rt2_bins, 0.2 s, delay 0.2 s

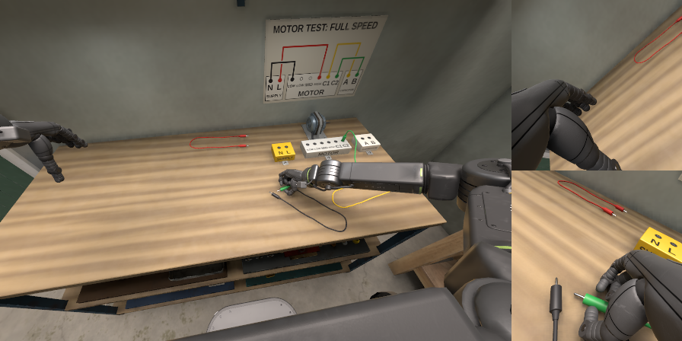R 494 -171 7, -9 39 -92, 97 23 0, 11, tips 14 22 91, 15 56 92, 5 36 62, -8 34 56, -18 33 50. L 458 337 286, 0 0 -100, -100 0 0, 81, tips 13 10 103, 18 -89 104, 3 -90 105, -11 -90 102, -24 -88 86. Base. Head -9 50. Camera 129 -11 573, 63 -10 -77, -15 -99 0

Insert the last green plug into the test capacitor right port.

0 128 126 127 128 128 128 218 128 128 128 128 128 128 128 128 128 128 128 128 128 128 128 128 128 128 128 128 128 0 128 128 128 128 128 128 128 128 128 128 128 128 128 128 128 128 128 128 128 128
